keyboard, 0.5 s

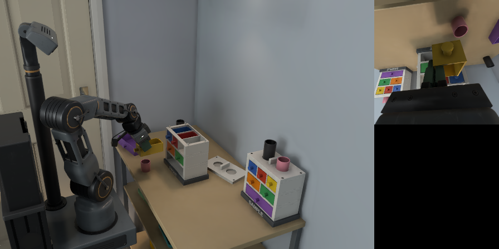R -155 700 1271, 37 90 23, -50 -1 86, 2. Base. Camera 870, 1 42 91, 100 -2 0

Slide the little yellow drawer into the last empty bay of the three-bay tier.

> d60 r12 s44 e3
